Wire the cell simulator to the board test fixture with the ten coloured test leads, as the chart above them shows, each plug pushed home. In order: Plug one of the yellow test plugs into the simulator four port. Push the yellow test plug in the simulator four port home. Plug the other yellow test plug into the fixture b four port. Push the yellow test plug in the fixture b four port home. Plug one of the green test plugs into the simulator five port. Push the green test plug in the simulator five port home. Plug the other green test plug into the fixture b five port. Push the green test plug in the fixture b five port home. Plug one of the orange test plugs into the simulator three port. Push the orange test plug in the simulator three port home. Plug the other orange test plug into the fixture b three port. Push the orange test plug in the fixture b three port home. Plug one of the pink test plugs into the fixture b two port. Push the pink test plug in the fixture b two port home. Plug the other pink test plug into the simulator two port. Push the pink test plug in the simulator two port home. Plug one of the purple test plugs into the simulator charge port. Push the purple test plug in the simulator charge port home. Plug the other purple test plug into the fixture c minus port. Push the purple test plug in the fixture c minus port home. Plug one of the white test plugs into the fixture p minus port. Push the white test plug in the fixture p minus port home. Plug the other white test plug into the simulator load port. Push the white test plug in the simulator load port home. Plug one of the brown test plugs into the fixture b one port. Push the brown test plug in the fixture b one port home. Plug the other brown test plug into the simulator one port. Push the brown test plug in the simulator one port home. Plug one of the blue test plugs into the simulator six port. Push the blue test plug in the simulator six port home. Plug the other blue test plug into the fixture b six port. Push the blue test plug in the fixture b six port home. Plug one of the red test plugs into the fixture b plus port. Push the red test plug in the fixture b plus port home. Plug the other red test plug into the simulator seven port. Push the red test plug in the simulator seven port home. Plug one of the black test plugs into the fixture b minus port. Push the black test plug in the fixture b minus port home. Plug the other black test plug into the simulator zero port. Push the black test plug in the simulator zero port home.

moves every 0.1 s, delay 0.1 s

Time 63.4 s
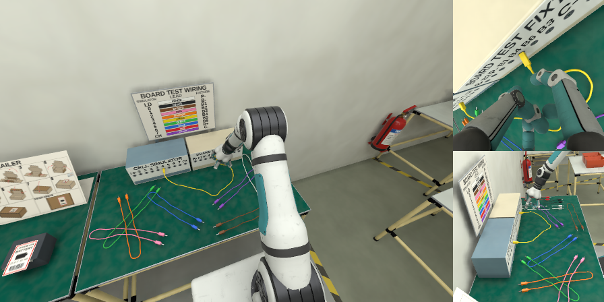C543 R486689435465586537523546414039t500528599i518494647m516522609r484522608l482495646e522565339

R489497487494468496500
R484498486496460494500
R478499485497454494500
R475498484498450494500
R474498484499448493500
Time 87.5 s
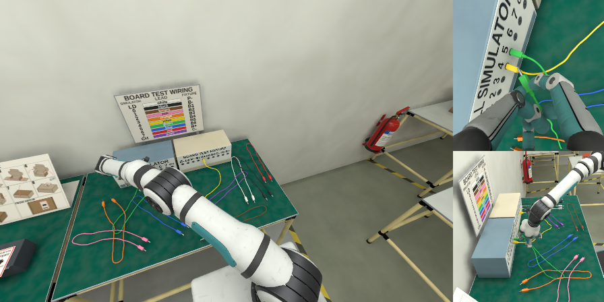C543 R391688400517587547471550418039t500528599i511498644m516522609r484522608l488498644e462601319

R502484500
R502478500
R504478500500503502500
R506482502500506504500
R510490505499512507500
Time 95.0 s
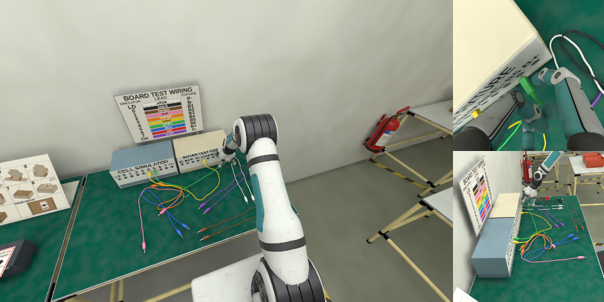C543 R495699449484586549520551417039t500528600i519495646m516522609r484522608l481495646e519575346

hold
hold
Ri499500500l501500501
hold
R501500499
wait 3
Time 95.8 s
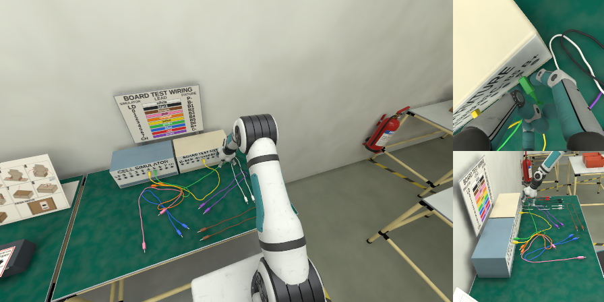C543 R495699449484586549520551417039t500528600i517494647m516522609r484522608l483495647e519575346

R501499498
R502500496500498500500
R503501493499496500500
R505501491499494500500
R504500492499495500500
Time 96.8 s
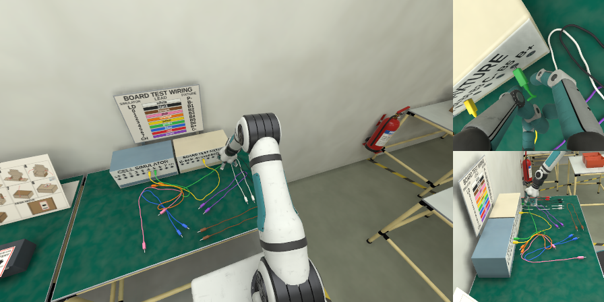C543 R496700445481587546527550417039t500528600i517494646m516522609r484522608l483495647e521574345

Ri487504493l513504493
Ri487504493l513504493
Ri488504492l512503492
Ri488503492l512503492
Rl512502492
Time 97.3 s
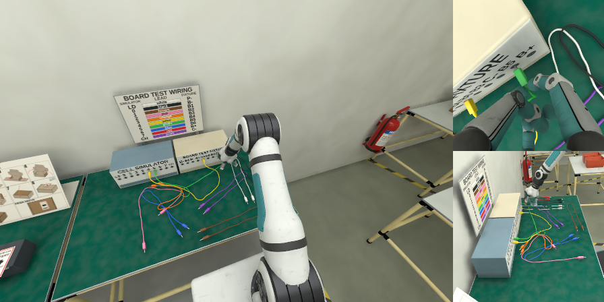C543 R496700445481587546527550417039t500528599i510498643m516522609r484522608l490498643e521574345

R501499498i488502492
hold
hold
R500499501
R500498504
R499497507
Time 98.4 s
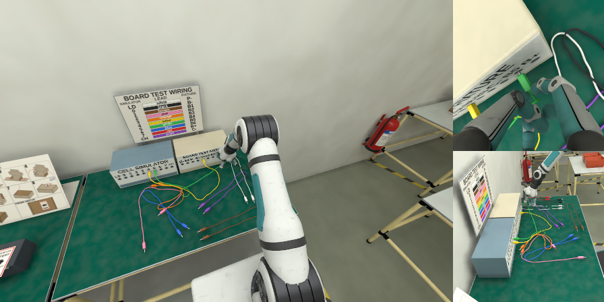C543 R495700449481587545527549417039t500528599i510507640m516522609r484522608l490506641e520576348

R498495508i489491496l512491496
R498495508
R499497506
R499498506l511492495
R499499506
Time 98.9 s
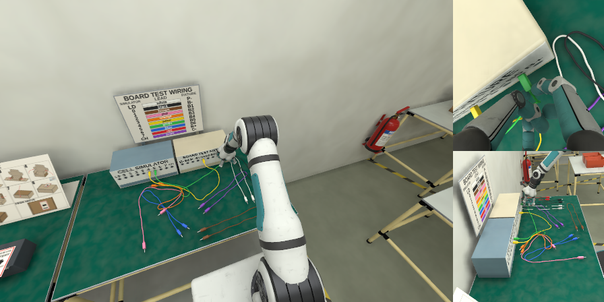C543 R494699450481587545527549417039t500528600i510507641m516522609r484522608l490506641e520576348

R499500506
R501500502
R502500497
R503499495
R503498494
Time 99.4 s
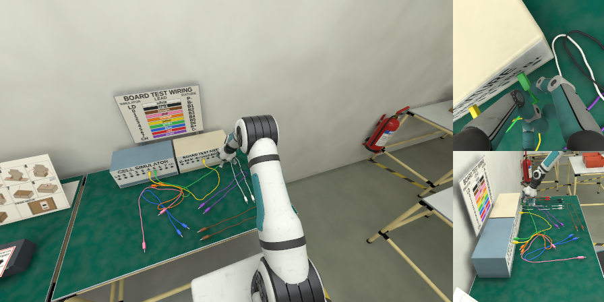C543 R495700448481587546527549417039t500528599i510502642m516522609r484522608l490502642e521575347

hold
hold
R501498498
hold
hold
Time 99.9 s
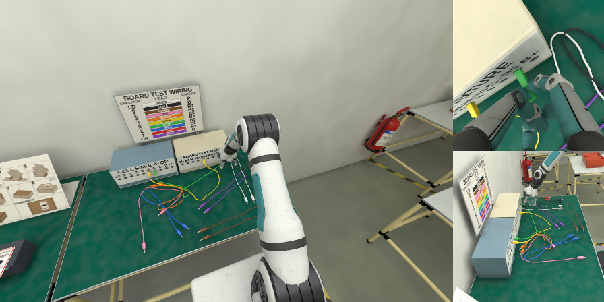C543 R495700447481587546527550417039t500528599i510499643m516522609r484522608l490498643e521574346

Ri506498500l494498500
hold
hold
Ri506498500l494498500
Ri505498502l495498502
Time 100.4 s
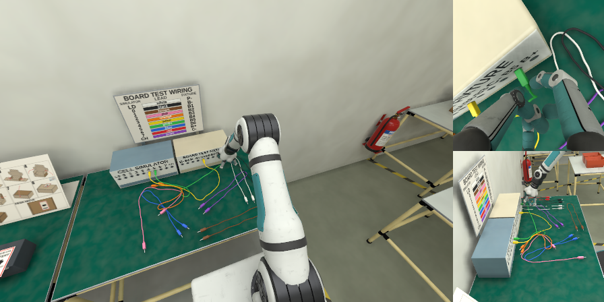C543 R495699447481587546527550417039t500528600i515497643m516522609r484522608l484496643e521574346

Ri503498503l498498503
Ri499499502l501499502
R501499499i499499502l501500502
Rl501500501
hold
hold
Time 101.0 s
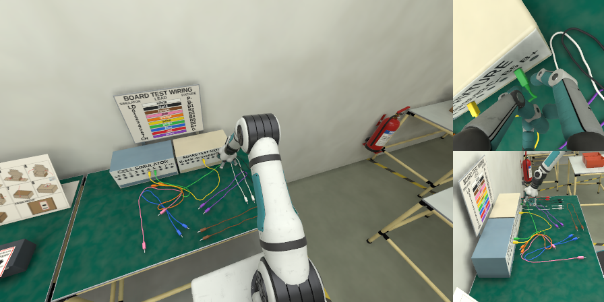C543 R495700447481587546527550417039t500528599i518494646m516522609r484522608l482494646e521574346

R502496496
R503491492
R506482485
R507475480
R506477483
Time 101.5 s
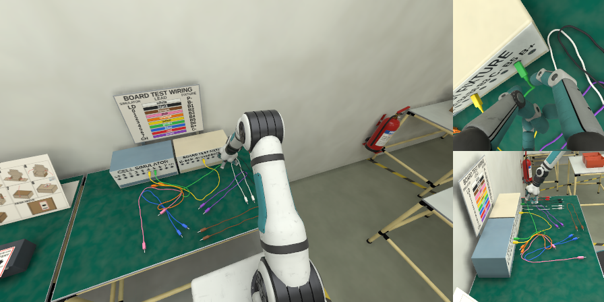C543 R497694442481587546526550418039t500528600i518494646m516522609r484522608l482494646e522570343

R504485489
R503493495
hold
hold
hold
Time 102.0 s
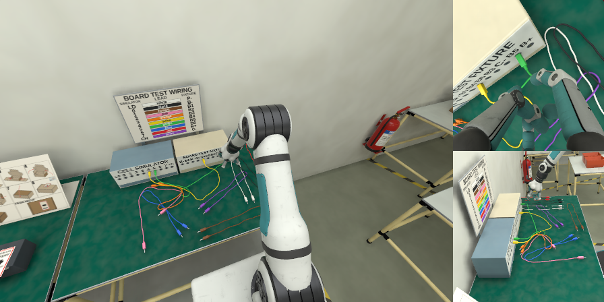C543 R498689439481587546527550417039t500528599i518494646m516522609r484522608l482494646e523563338

hold
B500505500
B500512500
B500521500
B500530500
B500538499
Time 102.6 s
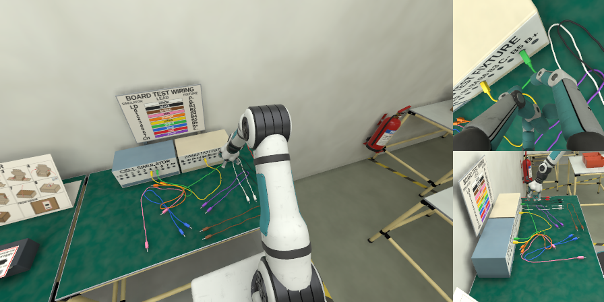C543 R498689439481587546526550417039t500528599i518494646m516522609r484522608l482494646e520563337

B500545499
B500551500
B500557500
B500561499
B500565499
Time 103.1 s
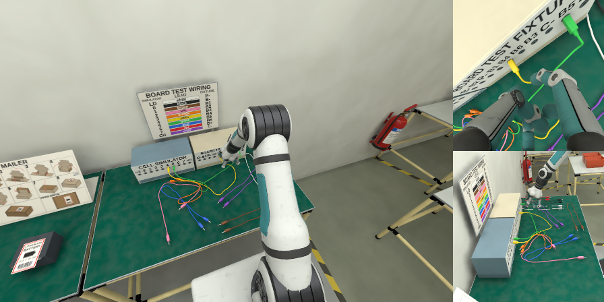C543 R498689439481587546527550417039t500528600i518494646m516522609r484522608l482494646e519563337

B500567500
B500569500
B500569499
B500567499
B500565500
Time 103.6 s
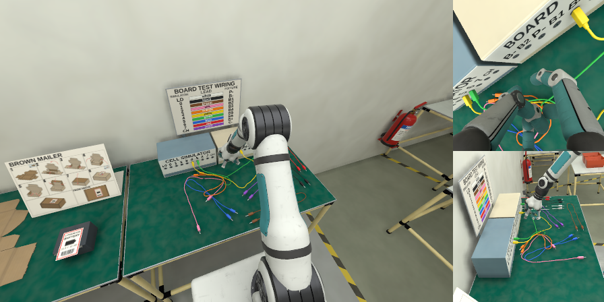C543 R498689439481587546527550417039t500528599i518494646m516522609r484522608l482494646e520563337

B500562500
B501558499
B501552499
B500546500
B499539500
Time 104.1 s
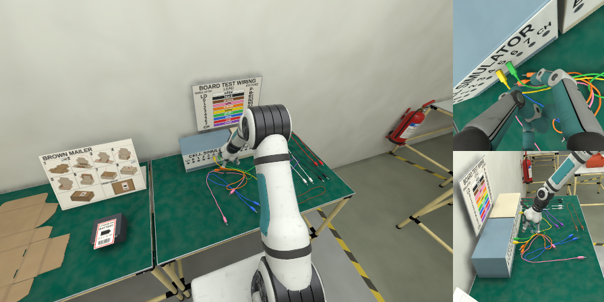C543 R499689439481587546527550417039t500528600i518494646m516522609r484522608l482494646e522563337

B500531500
B500523500
B500514500
B500506500
hold
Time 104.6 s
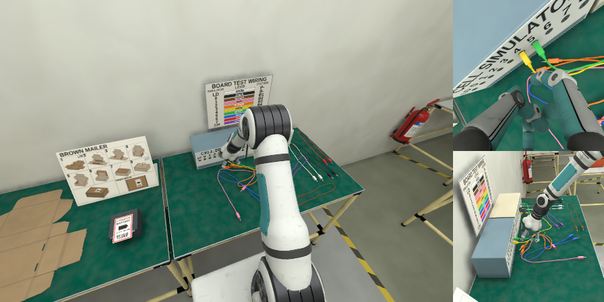C543 R499689439481587546527550417039t500528599i518494646m516522609r484522608l482494646e524563338

hold
R500499499
hold
hold
hold
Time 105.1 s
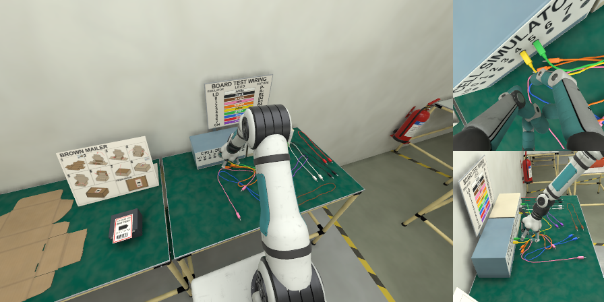C543 R498689439481587546527550417039t500528600i518494646m516522609r484522608l482494646e523563338

hold
R501495498500499500500
R502490496499496500500
R504481493497489499500
R506475490495481498500
R507479487494470497500
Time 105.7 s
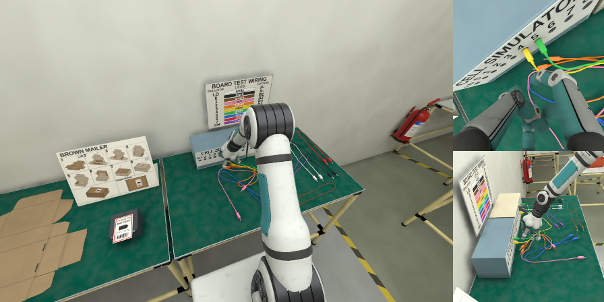C543 R499683437477588541537547420039t500528599i518494646m516522609r484522608l482494646e526560335

R506487486493460496500
R506493486493453495500
R505497486494449494500
R504499486496446493500
R503499485497446493500
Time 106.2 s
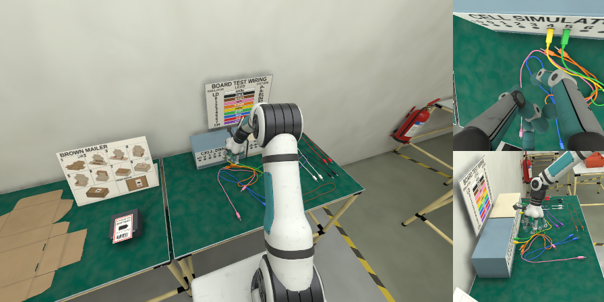C543 R501679429466594510585535461039t500528599i518494646m516522609r484522608l483494646e529563338

R501499484498446492500
R500499484500446492500
R499499486502446493500
R498498487502446494500
R497498491502447496500
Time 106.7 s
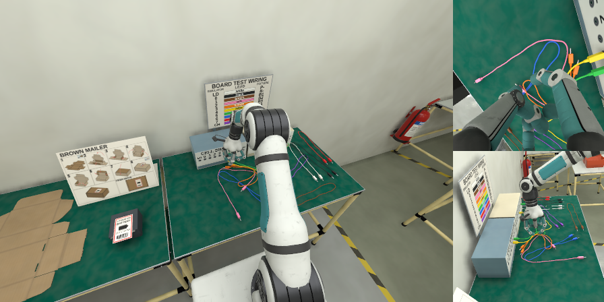C543 R502679420489598482575520563039t500528600i518494646m516522609r484522608l483494646e522569342

R495499495501447498500
R494499498499447499500
R493499500499447499500
R492500503497447498500
R490500505496447497500
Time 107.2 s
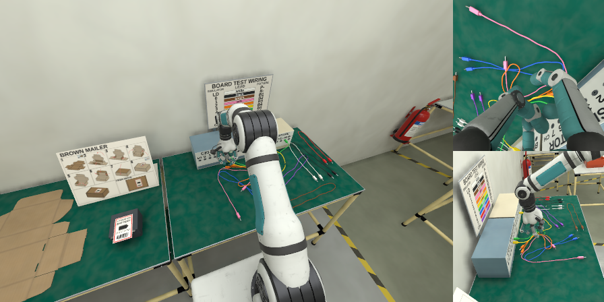C543 R500678419512598483487518597039t500528599i518494646m516522609r484522608l483494646e515570342

R490500508495448496500
R490499509496448495500
R490500509497447494500
R490500508498447493500
R491502508499448493500
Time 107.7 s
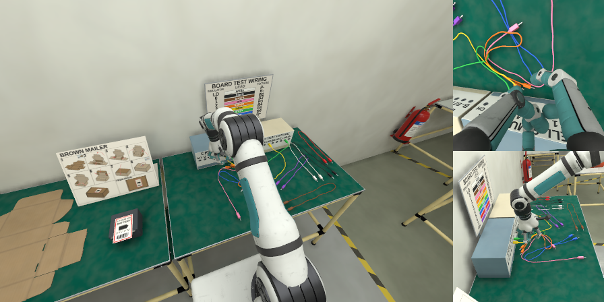C543 R494679424532595498414530541039t500528600i518494646m516522609r484522608l483494646e507572340

R493507508501450493500
R494518508502454493500
R494529509503459493500
R495539511504468494500
R498545512504478495500
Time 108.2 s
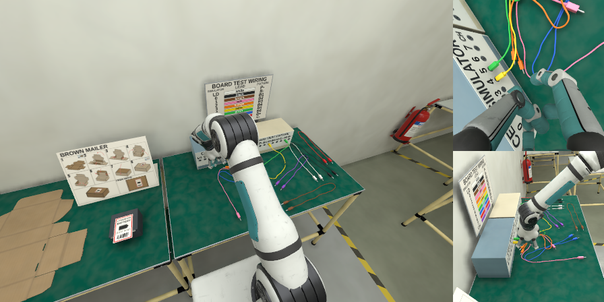C543 R490688430533589530417543464039t500528599i518494646m516522609r484522608l483494646e503572339

R502546515504488496500
R506542516503496497500
R507529511502499499500
R506514506
R504504502
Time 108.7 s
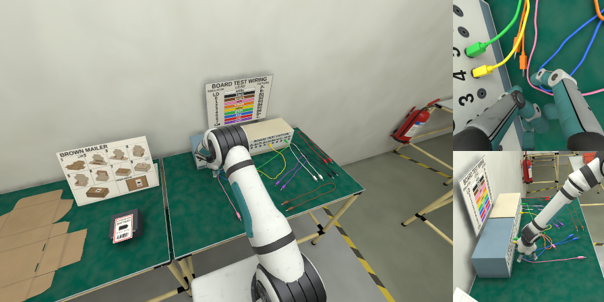C543 R491709437533586539427549453039t500528600i518494646m516522609r484522608l483494646e501585345

R502501500501501500500
hold
hold
R502500500
R503501501500499500500
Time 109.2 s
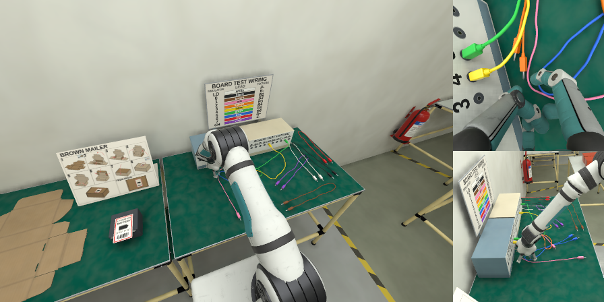C543 R491710438533586540426550454039t500528599i518494646m516522609r484522608l483494646e501585346

R505504503500497500500
R507507505499496500500
R509509507499496500500
R510509508499496500500
R511506507500497500500
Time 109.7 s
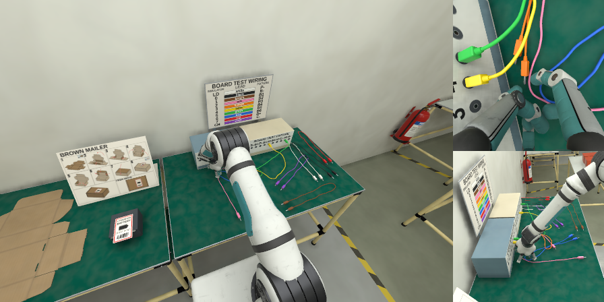C543 R494714441531586540429549449039t500528600i518494646m516522609r484522608l483494646e503589348

R511504505500498500500
R512502504
R512500504
R510500502
R507502501
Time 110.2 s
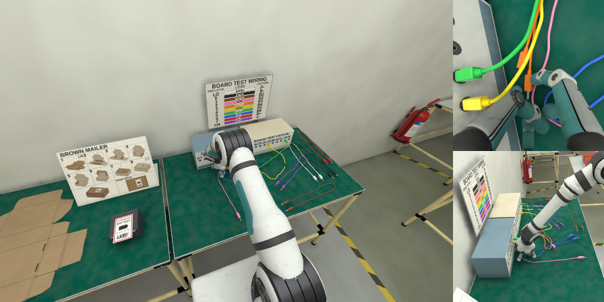C543 R499715444530586541431549447040t500529599i518494646m516522609r484522608l483494646e506590350

R504503500
R502504500
hold
R501501499500501500500
R499499498499505499500
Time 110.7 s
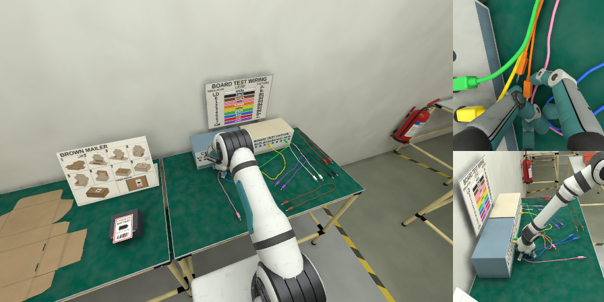C543 R501717444531586541431550447040t500529599i518494646m516522609r484522608l483494646e506591351

R498499496499508499500
R497499496499510499500
R497499496498511499500
R498499497498508500500
R499499498499504500500
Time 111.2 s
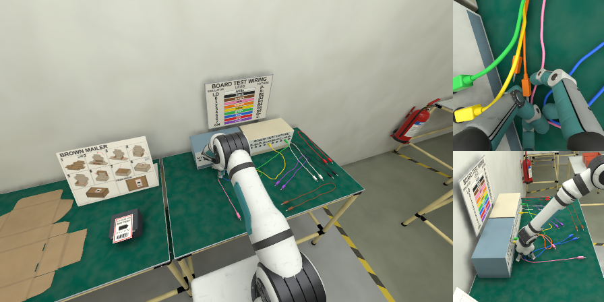C543 R499717443538586533424550458039t500528600i517493646m516522609r484522608l482494646e503595351

Rl501501501
Rl501501500
hold
hold
Rl501501499
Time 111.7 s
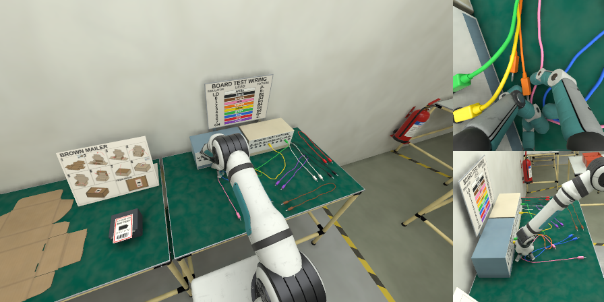C543 R499717442539586532423550459039t500528599i518494646m516522609r484522608l483494647e503596351

Rl500500499
Rl500500499
hold
R501499499l499500500
Ri494503500l506502500
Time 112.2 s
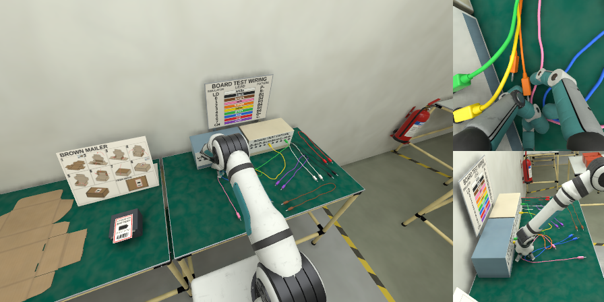C543 R499717442539586532423550459039t500528600i518494646m516522609r484522608l483495646e503596351

Ri488505493l512504493
Ri487505493l513504493
Ri487504492l512504492
Ri487503492l512503492
Ri487502492l512503492
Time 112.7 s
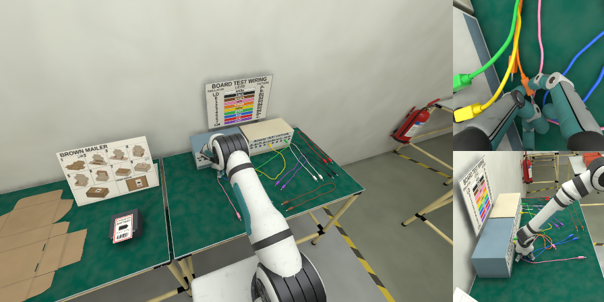C543 R499717443539586532423550459039t500528599i511498643m516522609r484522608l489497643e503596351

R501500499
hold
hold
hold
R499500498
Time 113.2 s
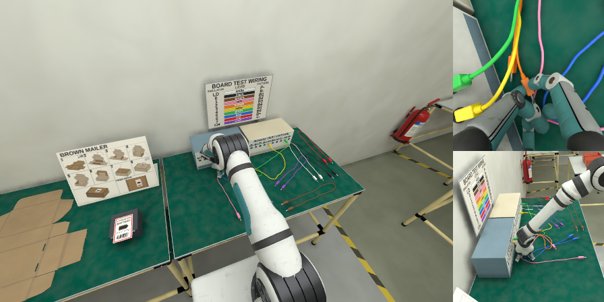C543 R499717443539586532423550459039t500528600i511498643m516522609r484522608l489497643e503596351

R496499497
R490497494
R484494491500501500500
R480491486500502500500
R478492481500503500500
